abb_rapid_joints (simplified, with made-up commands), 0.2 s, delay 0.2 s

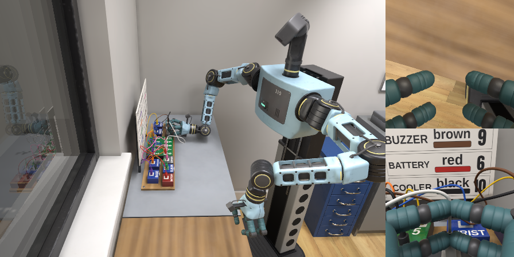R joints 48 68 -117 95 -59 -88 -117, 455 -448 91, 95 -30 13, -30 -95 -2, 0, tips 19 -4 109, 19 6 109, -19 6 109, -19 -6 108. L joints 103 81 -118 111 -97 70 -58, 432 381 135, 12 0 -99, 0 -100 0, 27, tips 19 22 109, 19 -21 109, -19 -22 109, -19 21 109. Torso joints 740. Base. Camera 839 910 854, -33 -81 -48, -93 35 4
T_ROB_R: MoveAbsJ [47.7,68.4,-117.1,94.6,-59.3,-87.6,-116.8], v10, fine, tool0;
T_ROB_R: g_MoveTo 0.0;
T_ROB_R: Set_thumb [18.6,-3.8,108.7];
T_ROB_R: Set_index [18.6,5.7,108.9];
T_ROB_R: Set_middle [-18.6,6.4,108.9];
T_ROB_R: Set_ring [-18.6,-6.5,108.3];
T_ROB_L: MoveAbsJ [103.2,81.0,-117.6,111.4,-97.2,69.8,-58.4], v10, fine, tool0;
T_ROB_L: g_MoveTo 26.8;
T_ROB_L: Set_thumb [18.5,21.6,109.4];
T_ROB_L: Set_index [18.6,-21.4,109.2];
T_ROB_L: Set_middle [-18.6,-21.6,108.8];
T_ROB_L: Set_ring [-18.6,20.9,109.0];
Set_torso [740.1];
Set_base [0.0,0.0,0.0];

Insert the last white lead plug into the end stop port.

T_ROB_R: MoveAbsJ [47.5,69.7,-117.2,97.0,-59.9,-88.3,-117.8], v50, fine, tool0;
T_ROB_R: g_MoveTo 28.9;
T_ROB_R: Set_thumb [18.6,-24.5,109.2];
T_ROB_R: Set_index [18.6,24.3,109.4];
T_ROB_R: Set_middle [-18.6,25.1,109.5];
T_ROB_R: Set_ring [-18.6,-24.7,109.0];
T_ROB_L: MoveAbsJ [103.3,81.2,-117.5,111.5,-97.2,69.9,-58.5], v10, fine, tool0;
T_ROB_L: g_MoveTo 26.9;
T_ROB_L: Set_thumb [18.5,22.3,109.1];
T_ROB_L: Set_index [18.6,-21.4,109.3];
T_ROB_L: Set_middle [-18.6,-22.1,108.9];
Set_base [0.1,0.0,0.0];
